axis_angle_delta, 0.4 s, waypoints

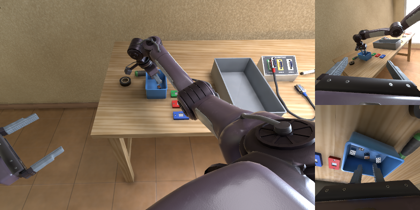R 631 -458 81, -7 -41 -91, 99 -17 0, 29. L 488 33 248, 16 -99 -7, -95 -13 -29, 110. Camera 117 -49 642, 51 -41 -76, -63 -78 0

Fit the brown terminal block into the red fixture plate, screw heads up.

right position: 0.2 -0.1 -5.9; rotation: -0.03 0.01 -1.00 3.6
left position: 0.0 0.0 0.0
